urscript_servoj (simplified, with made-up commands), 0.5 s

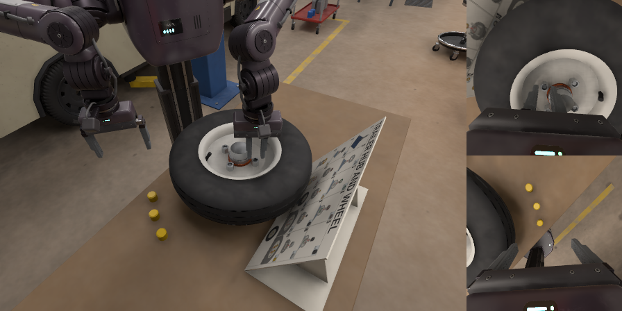R joints 134 66 -134 136 -76 10 -11, 339 -261 221, -2 1 -100, -25 -97 -1, 110. L joints 116 11 -127 96 -55 21 -34, 482 44 181, 1 0 -100, -46 -89 0, 23. Torso joints 786. Base. Camera 899 -212 664, -64 29 -71, 45 89 -4
right: servoj([2.3380, 1.1436, -2.3461, 2.3690, -1.3193, 0.1769, -0.1914])
right: rq_move(0)
left: servoj([2.0168, 0.1997, -2.2218, 1.6831, -0.9673, 0.3663, -0.5892])
left: rq_move(201)
set_torso([0.786])
set_base([0.000, 0.000, 0.0000])

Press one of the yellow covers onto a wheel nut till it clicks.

right: servoj([2.3381, 1.1418, -2.3450, 2.3698, -1.3191, 0.1778, -0.1891])
left: servoj([2.1982, 0.4869, -2.2244, 1.9558, -1.0569, 0.3774, -0.5918])
left: rq_move(155)
set_base([0.000, 0.000, -0.0001])
